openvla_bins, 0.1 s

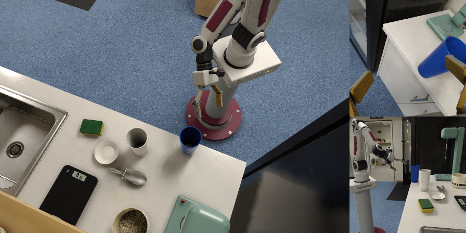R 147 -19 1014, 15 95 27, -67 30 -68, 144. Camera 1064, 0 -38 -92

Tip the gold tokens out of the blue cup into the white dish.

116 132 126 124 154 137 255
